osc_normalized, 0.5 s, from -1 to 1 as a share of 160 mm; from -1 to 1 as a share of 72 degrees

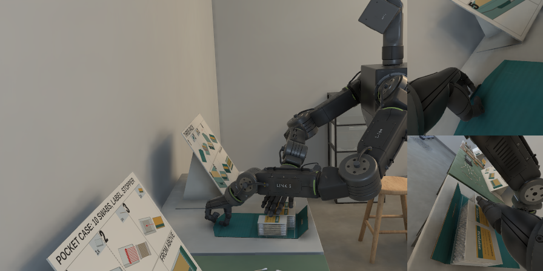R 407 250 22, 5 12 -99, 38 91 13, 24, tips 47 87 62, 22 122 80, 3 127 88, -15 122 82, -34 103 71. L 617 286 0, 20 -2 -98, -90 38 -20, 5, tips 15 -26 89, 15 -51 91, 5 -36 62, -8 -33 55, -18 -33 50. Base. Camera 400 1531 532, 18 -96 -19, -98 -17 -7

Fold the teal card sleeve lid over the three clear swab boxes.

[-0.001, 0.004, -0.001, 0.000, 0.000, 0.000, 0.76, 0.000, 0.000, 0.000, 0.000, 0.000, 0.000, 0.004, 0.008, -0.007, 0.000, 0.000, 0.000, 0.000, 0.000, 0.000, 0.064, -0.001, -0.004, -0.001, -0.004, 0.001, 0.81, 0.000, 0.000, 0.000, -0.008, -0.034, 0.021, 0.000, 0.000, 0.000, 0.000, 0.000, 0.000, 0.000, 0.000, 0.000, 0.000, 0.000, 0.000]
